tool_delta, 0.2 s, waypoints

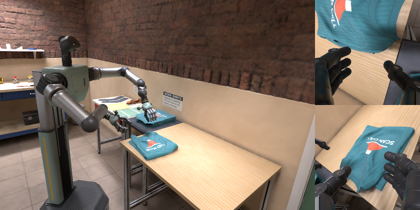R -203 588 1334, 90 43 -9, -26 37 -89, 61, tips 0 -40 145, 23 39 147, 0 39 146, -23 39 147. L -35 594 1494, 33 89 -32, -53 45 72, 61, tips 0 40 145, 23 -39 147, 0 -39 147, -23 -39 147. Base. Camera 737, 1 30 95, 100 -4 0

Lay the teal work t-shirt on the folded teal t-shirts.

R503499501499499500501t500500500i500500500m500500500r500500500 L499495505495505515501t500500500i500500500m500500500r500500500 B500500500
